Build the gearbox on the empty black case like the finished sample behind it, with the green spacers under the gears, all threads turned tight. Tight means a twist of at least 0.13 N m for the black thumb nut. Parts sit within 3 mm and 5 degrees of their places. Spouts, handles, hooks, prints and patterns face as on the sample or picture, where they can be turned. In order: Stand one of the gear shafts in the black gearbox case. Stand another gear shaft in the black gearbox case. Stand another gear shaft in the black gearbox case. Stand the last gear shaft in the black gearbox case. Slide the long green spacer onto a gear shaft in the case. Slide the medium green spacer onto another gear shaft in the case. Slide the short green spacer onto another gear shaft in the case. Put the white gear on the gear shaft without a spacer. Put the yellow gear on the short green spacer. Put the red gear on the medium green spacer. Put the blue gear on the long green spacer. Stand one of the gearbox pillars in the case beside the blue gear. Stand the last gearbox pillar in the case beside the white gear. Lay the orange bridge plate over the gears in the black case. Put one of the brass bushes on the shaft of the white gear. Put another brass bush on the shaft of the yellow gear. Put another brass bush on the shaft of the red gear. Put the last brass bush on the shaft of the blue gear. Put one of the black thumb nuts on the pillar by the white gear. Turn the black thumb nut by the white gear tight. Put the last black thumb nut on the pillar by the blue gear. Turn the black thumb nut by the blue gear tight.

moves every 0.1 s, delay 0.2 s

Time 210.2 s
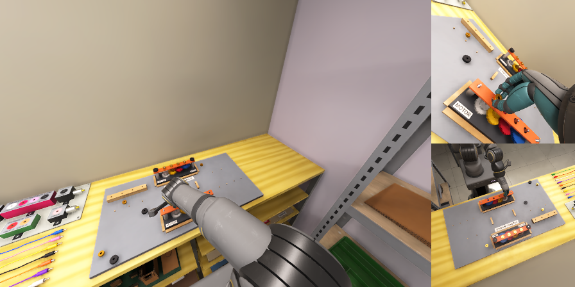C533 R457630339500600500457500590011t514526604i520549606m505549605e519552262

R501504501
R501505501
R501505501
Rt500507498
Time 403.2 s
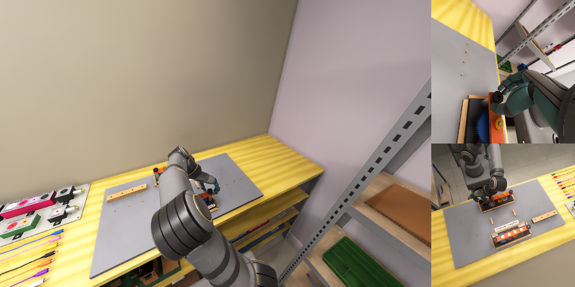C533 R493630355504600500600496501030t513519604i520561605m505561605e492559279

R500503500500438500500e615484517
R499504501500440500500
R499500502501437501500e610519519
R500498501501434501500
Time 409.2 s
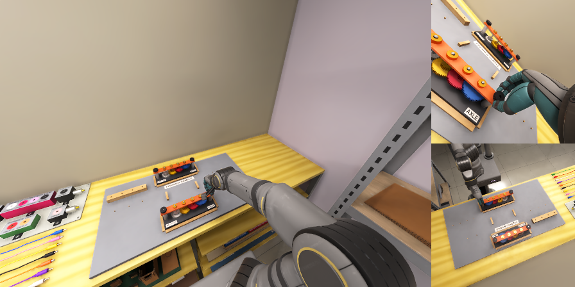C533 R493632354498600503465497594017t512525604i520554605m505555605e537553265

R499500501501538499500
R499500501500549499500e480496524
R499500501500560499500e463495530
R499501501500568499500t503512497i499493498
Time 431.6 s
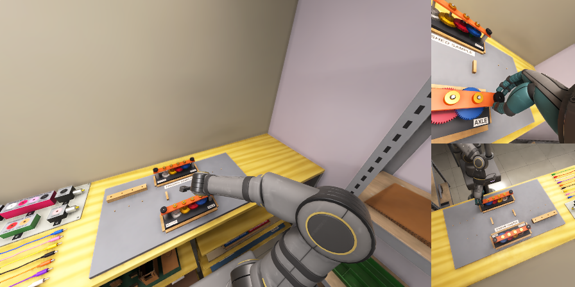C533 R493631354501600505525495597023t511521604i520555606m506558605e545556281

Rt502498501i500505500m500501500
Ri500501500
R500499501500493500500
R500499501500481500500i500499500
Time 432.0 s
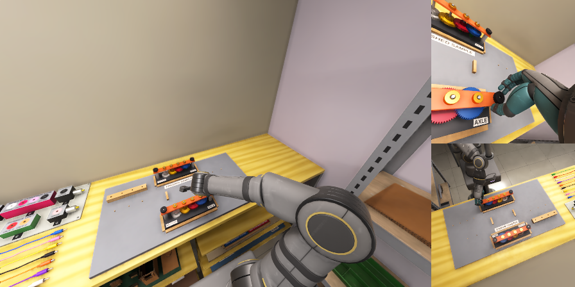C533 R493631354501600505525495597031t512518605i520562605m506560605e545556281

R501499501500466500500
R501499500500454500500
R501499500500447500500
R501500501500445500500
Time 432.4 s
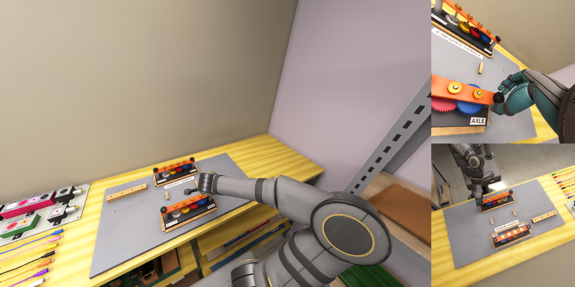C533 R493631354500600505492495600030t513518605i520561605m506560605e558562281

R501501501500448500500
R500502501500454500500
R500501501500466500500
R500501501
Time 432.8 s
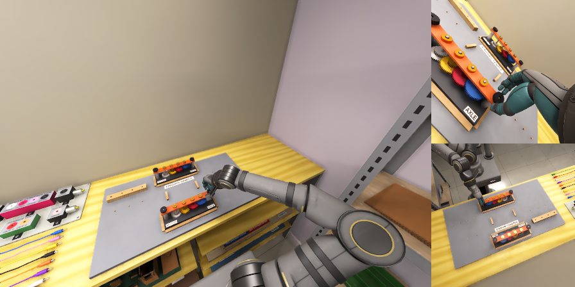C533 R493631354497600504436495577030t513518605i520561605m506560605e575582286

hold
R500500500500498500500
hold
hold
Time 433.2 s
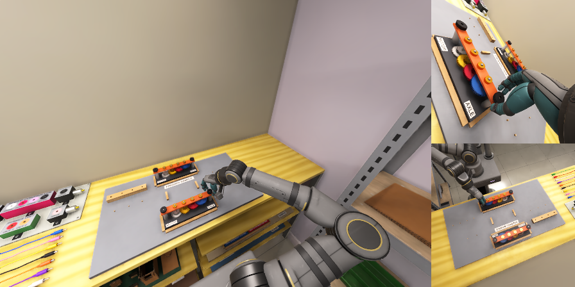C533 R493631354496600503424495565030t513518605i520561605m506560605e578588290

Rt500502499
Rt500507499i500496500m500495500
Rt500506500
Ri500495500m500495500
Rt500498500i500495500m500495500
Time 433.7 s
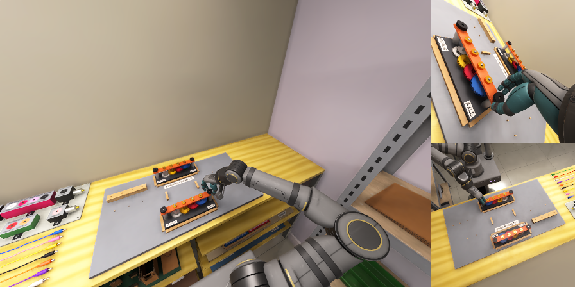C533 R493631354496600503424495565023t513523604i520558605m506557605e578588290

Ri500495500m500499500
Rt501507499i500499500m500497499
Rt501515496i499497498m499494497
Rt501516496i499496498
R500500501500505500500t501516495i499494498m499492497
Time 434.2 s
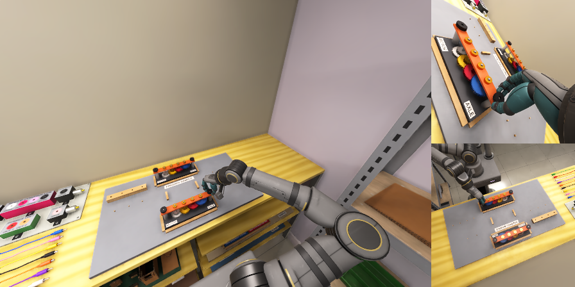C533 R493631354496600503424495565019t513523605i520554605m506555605e578588289

R499500501500513500500t502518494i499492498m500491496
R499500501500522500500t502519493m500490496
R499500501500529500500t503520493i499491497m500489496
R500500501500533500500
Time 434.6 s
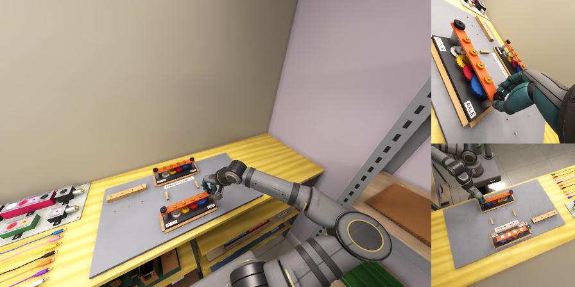C533 R493631354496600504432495574017t511525604i520553605m505555605e576583287

R500500501500534500500t506523492i498491497m499487495
R500500501500532500500t507525490i498490497m499486494
R500500501500529500500t507526489
R501500502500522500500t507524490
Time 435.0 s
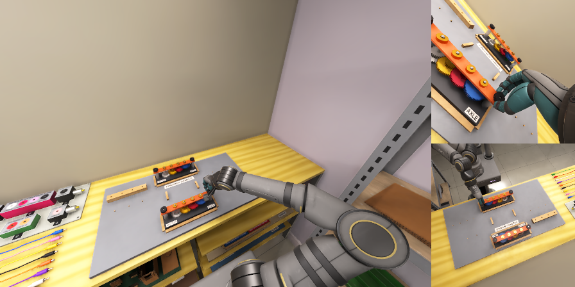C533 R493631354498600505461495592016t509525604i520553604m505555605e566568281

Rt505522491i498492497
R502500502t505521492i498493497m500486494
Rt505520493i498494498m500487495
Rt505519493i499495498m499488495
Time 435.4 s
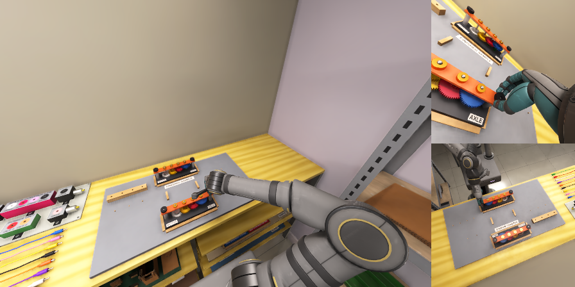C533 R493631354499600505483495598015t511526604i520552604m505556605e559563280

Rt505517494m499489495
Rt502509498i499498499m499494498
Rt499500500i499500500m501500500
Rt499499500i500501500m500501500
Rt500499500i500501500m500502500
Rt500499500i500502500m500502500
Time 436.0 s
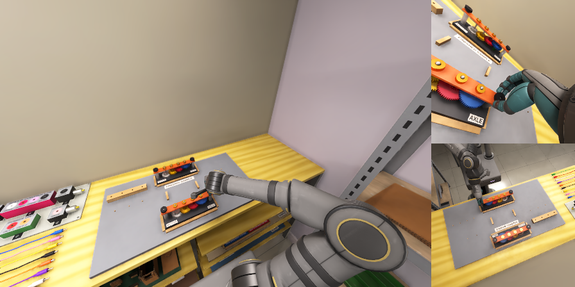C533 R493631354499600505483495598018t511524604i520553604m506557606e559563280

Rt500497500i500503500m500503500
Rt501494500i500506501m500503500
Ri500506501
Rt501497500i500503501
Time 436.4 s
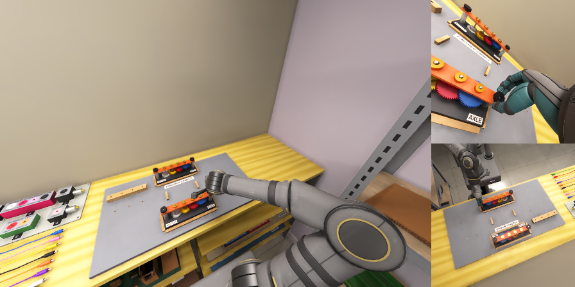C533 R493631354499600505483495598024t511522604i520556605m506559606e559563280

Ri500501500
R500499500500493500500
R500499500500482500500
R501499501500465500500
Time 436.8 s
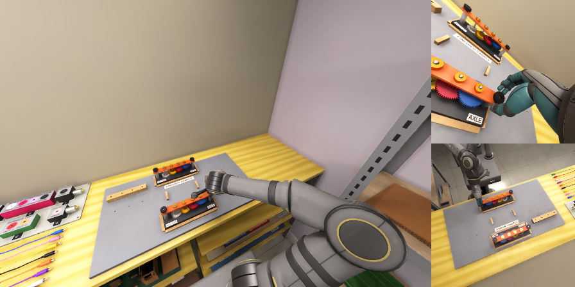C533 R493631354499600505483495598031t512518604i520560606m506561606e560564280

R501499501500450500500
R501500501500446500500
R500502501500451500500
R499502501500466500500
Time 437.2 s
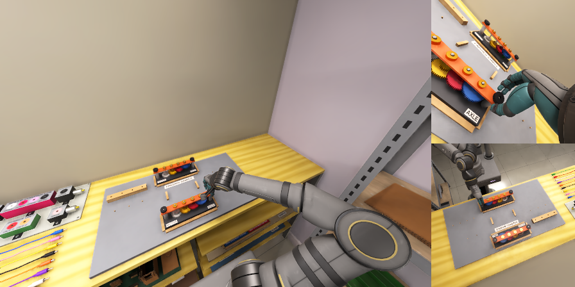C533 R493631354497600504444495583031t512518604i520560605m506561606e574580285

R499502501500481500500
hold
hold
hold
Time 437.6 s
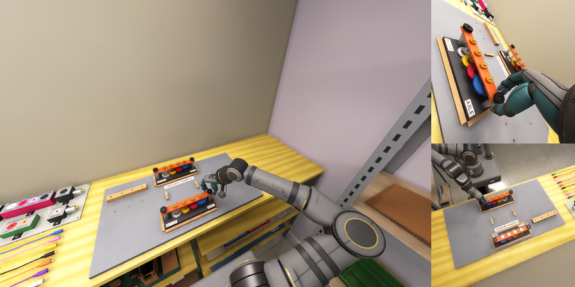C533 R493632354495600502417495556031t512518604i520560605m506561606e579591292

Rt501501500i500499500m499498500
Rt501506500i500495500m499494500
hold
Rt500505500i500495500m500494500
Rt500504500i500495500m500496500
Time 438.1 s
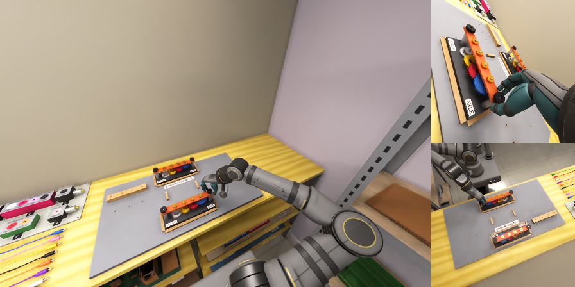C533 R493632354495600503417495555025t513520605i520558605m505558606e579591292

Rt500507498i499497499m500496498
Rt502518494i499492497m500491495
Rt503528488i498488495m499486493
Rt501520493i499492497m500490496
R500499501501505500500t501520493i498492498m500489496e500497497
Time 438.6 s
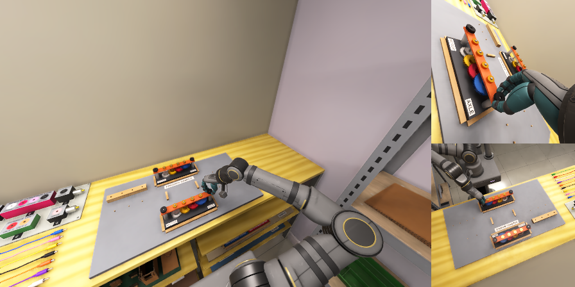C533 R493632354496600502417495555016t514525604i520553604m505554605e579591292

R500499501501513500500t501523491i498490497m500487495
R500499501500521500500t500520493i499492498m499488496
R500499501500527500500i499491497m499488495
R500499501500530500500t502521492
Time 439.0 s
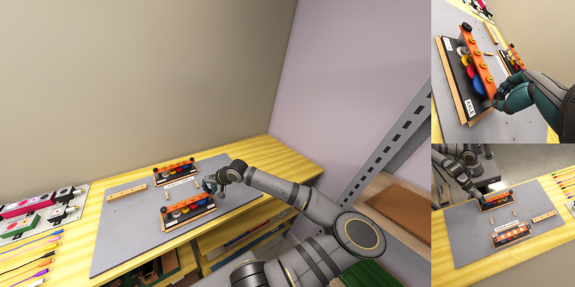C533 R493632354496600504424495565016t513525604i520552605m505555606e578587289

R501499502500532500500m500487494
R501500502500531500500t504519493i498493498
R501500502500528500500t506518494i498494498m500487494
R500500501501521500500t506517495m499489495
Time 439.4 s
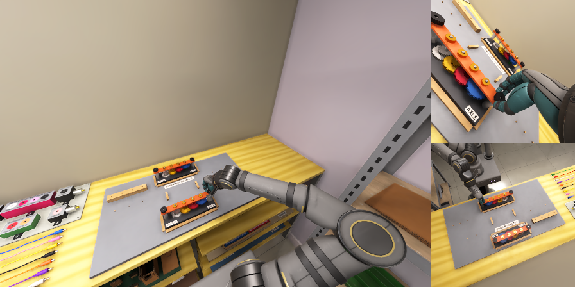C533 R493632354498600505455495589016t509525604i521552605m506555605e570573283

Rt507516495i498494498
R501499501500505500500m499490496
Rt509515495i498495498
hold
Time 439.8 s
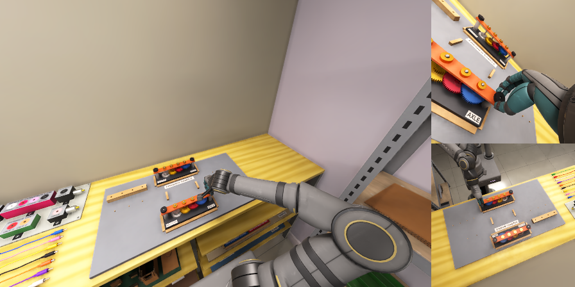C533 R493632354498600505468494595016t509525604i520552605m505555605e564567280

hold
Rt504507498i499497499m499495498
Rt499500500i500499500m499500500
Rt499499500i500501500m500501500
Rt499499500i500501500m500502500
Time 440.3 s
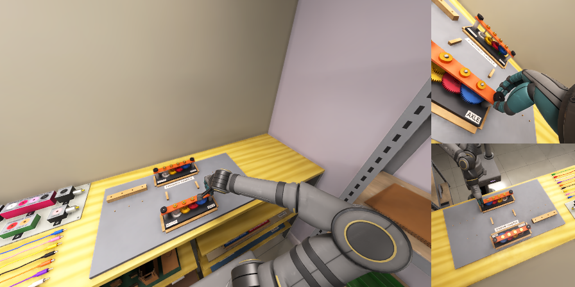C533 R493632354498600505468495595018t510524604i520553605m506555605e564567280

Rt500498500i500502500m500502500
Rt500497500i500503500m500503500
Rt502495500i500506500m500504500
Rt503496500
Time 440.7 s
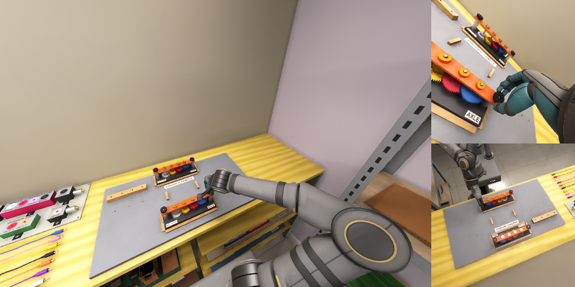C533 R493632355498600505469494595024t508521604i521557605m505558606e564567280

Ri499503500
Rt502499500
R500500501500495500500
R500499501500487500500
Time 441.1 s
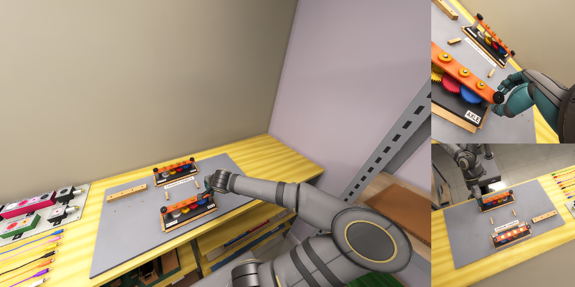C533 R493632354498600505469494595030t511518604i520561605m505561606e564567280

R500499501500475500500
R500500501500464500500
R500501501500461500500t501500500
R500501501500466500500
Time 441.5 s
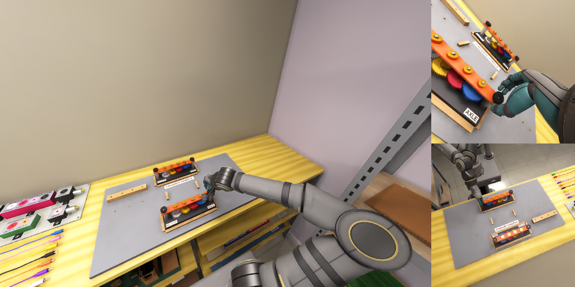C533 R493631355497600505447495585031t512518604i520561605m505561606e571575283

R500501500500476500500
R500501500
hold
R500500501500499499500
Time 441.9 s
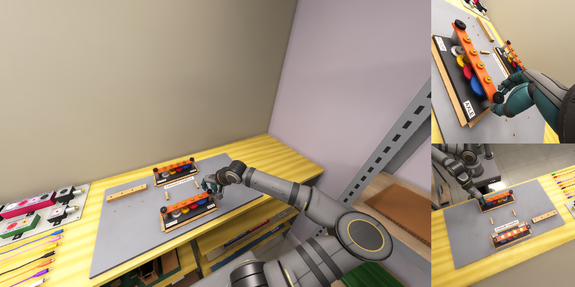C533 R493632354495600504423494563031t513518604i520561605m505561606e578588289

hold
hold
Rm500499499
Rt500504500i500496500m500494499
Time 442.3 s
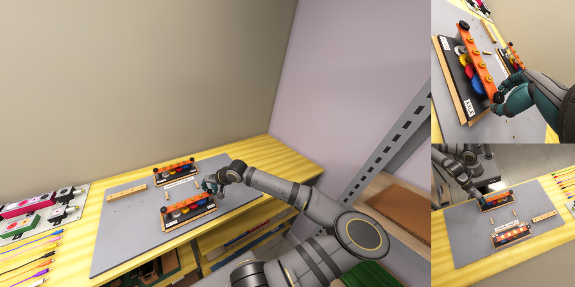C533 R493632355496600504422495562030t513518604i520561605m505560605e578588290

Rm500495500
Ri500496500m500495500
Rt500503500i500496500m500496500
Rt500503501i500496500m500499500
Ri500496500
Rt500505499i500497499m500496499
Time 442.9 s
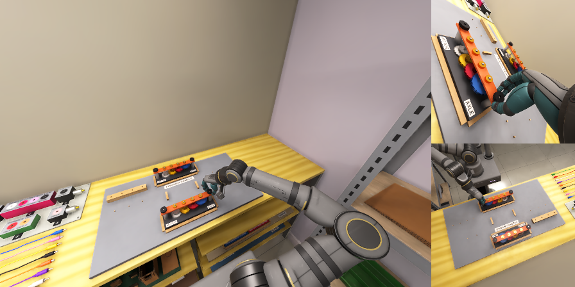C533 R493632355496600504422495562021t513522605i520555605m505555605e578588289

R500500500t502518494i499491497m499489496
Rt502521492i498490496m499488495
Rt502519493
R500500501500505500500t502521492i498488497m500487495
R500500501500513500500t503525490i498487496m500485494e495486492
R500499501500521500500t503523491m500486494
R500499500500527500500t502521492i498489496m499487494
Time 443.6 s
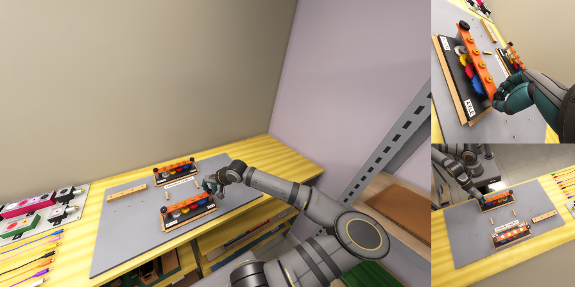C533 R493632355496600504425495566017t513525604i520554605m506554605e577586288

R500500501500530501500t502522492
R500500500500532501500t503522492
R500500501500530500500t505521493i499490497m499488495
R500499501500528500500t507519493i499491497
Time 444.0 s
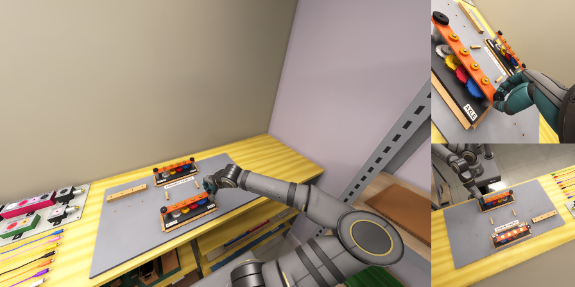C533 R493632354497600505447495585016t510525604i520553605m505554605e570573283

R500499501500521500500t508518494m500489495
Rt509517495i498493498m500489496
Rt509516495m500490496
Rt510515495i498494498
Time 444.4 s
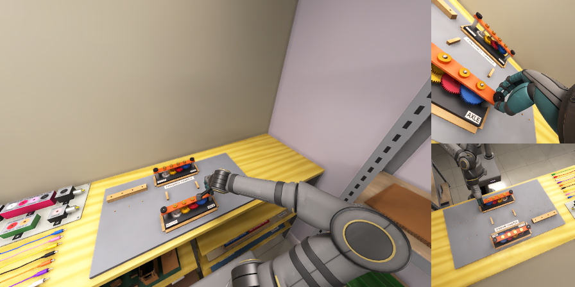C533 R493632355499600505475495597016t508525604i521552605m505554605e561565280

Rt510515496
Rt509513496i498495498m500491496
Rt504507498i499497499m500496498
Rt499500500i501500500m499500500
Rt499500500i500501500m500501500
Rt499499500i500502500m500502500
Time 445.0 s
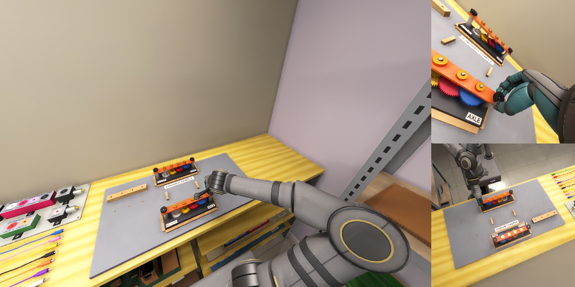C533 R493632355499600505476495597019t509523604i521553605m505555606e561564280

Rt500499500i499502500m500502500
Rt500497500i500503500m500503500
Rt502495500i500506500m500505500
Rt503496500i500505500
Rt503498500
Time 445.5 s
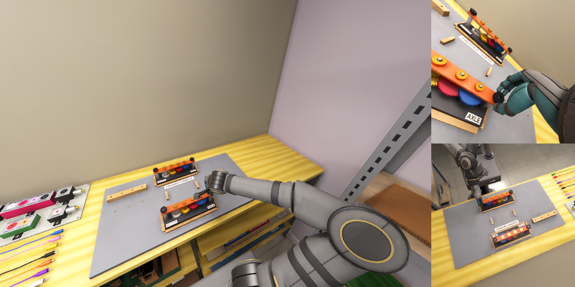C533 R493632355499600505477495597028t509519604i521558605m505559606e561564280

Rt503500500
R500500501500494500500
R500500501500485500500
R501499501500471500500
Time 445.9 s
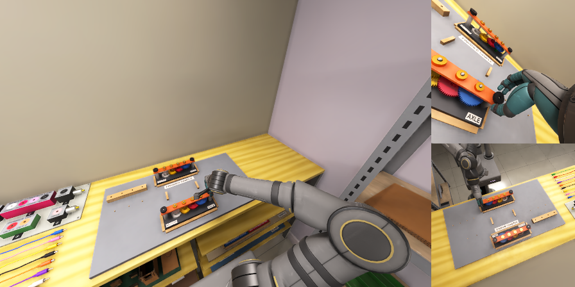C533 R493632355499600505475495597030t512518604i521560605m505561606e561565280

R501499501500458500500
R501500501500455500500
R500502501500459500500
R500502500500472500500
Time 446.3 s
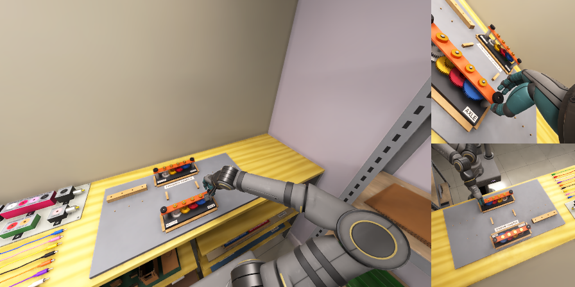C533 R493631355497600504439495579030t513518604i521560605m505561606e574579285

R499501500500485500500
hold
hold
hold
